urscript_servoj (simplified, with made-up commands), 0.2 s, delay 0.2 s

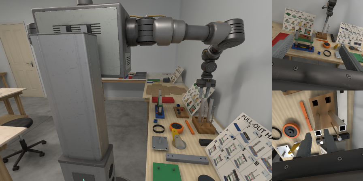R joints 88 85 -112 87 -65 1 -88, 343 -657 1024, 0 0 -100, 1 -100 0, 29. L joints 82 47 -119 111 13 25 -113, 469 73 1188, 0 -99 -15, -100 0 0, 110. Torso joints 936. Base. Camera -522 -292 1353, 94 13 -33, 13 -99 -2
right: servoj([1.5300, 1.4803, -1.9630, 1.5252, -1.1418, 0.0175, -1.5332])
right: rq_move(187)
left: servoj([1.4332, 0.8241, -2.0726, 1.9290, 0.2194, 0.4403, -1.9770])
left: rq_move(0)
set_torso([0.936])
set_base([0.000, 0.000, 0.0000])

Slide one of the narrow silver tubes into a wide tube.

right: servoj([1.3900, 1.4231, -2.0122, 1.4711, -0.9464, 0.0237, -1.5181])
left: servoj([1.4332, 0.8260, -2.0731, 1.9307, 0.2198, 0.4409, -1.9782])
